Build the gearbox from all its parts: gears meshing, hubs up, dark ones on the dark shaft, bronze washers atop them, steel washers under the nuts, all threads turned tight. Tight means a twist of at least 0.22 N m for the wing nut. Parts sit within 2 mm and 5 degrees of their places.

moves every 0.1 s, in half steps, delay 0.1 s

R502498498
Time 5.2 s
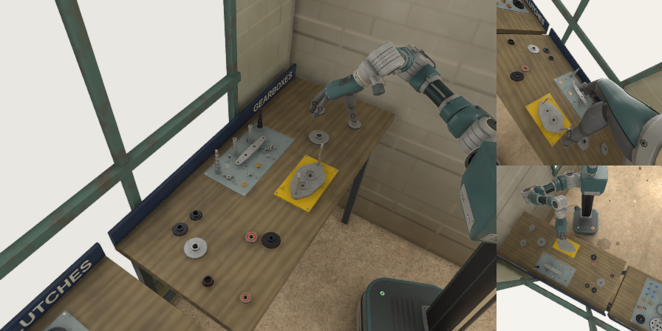C547 R565691475501600500401501516096t515488623i521606624m504606625r487607622l472604602e635679530

hold
Ri501500500r500489501l500498501
Ri502500500m501500500r500458494l502476507
Ri502500500m502500500r502437467l506446496
Rm502500500r503449447l507439468
Rr502476457l505461455
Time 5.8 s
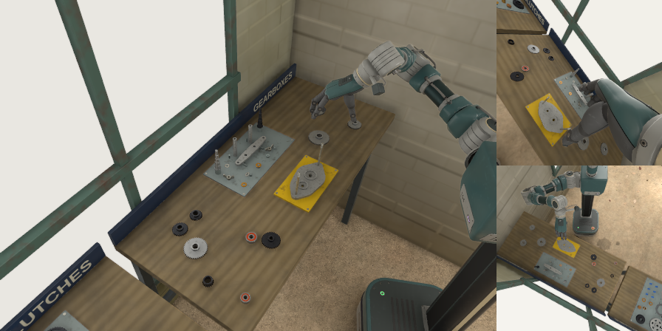C547 R565691475501600500401501516096t515488623i523605624m505606625r488563614l474577609e635679530

Rl501489465
Rl500501484
Rr500500498l500501494
R501500496r500501496l501500497
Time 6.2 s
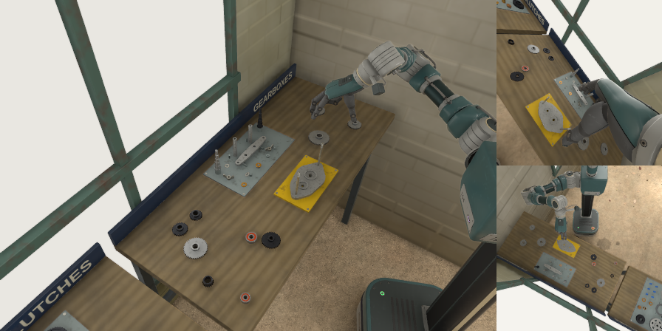C547 R565691475501600500401501516096t515488623i523606624m506606625r490539571l478539563e635679530

R499502490496500500500r500501496
R496504480490500499500r500500498
R492506469484502498500r500501499
R487506457477502497500e491498495
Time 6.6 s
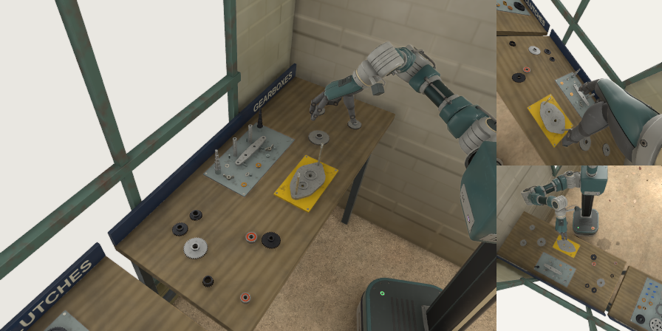C547 R565691473501600497401501516096t515488623i523606624m506606625r490540567l479539560e634680529

R483508446469504496500e491498495
R480508434461504495500r500500499e489502495
R480508424455508492500e483506492
R477506416446510489500e481508490
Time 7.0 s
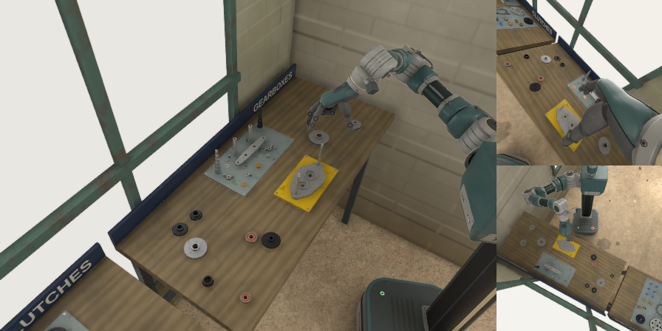C547 R561693462503597477402508517096t515488623i523606624m506606625r490540567l479539560e631679528

R475502408439514483500e478506489
R472496403433516478500e476506487
R469488397428522473500e472506483
R467480397421526465500e469512482
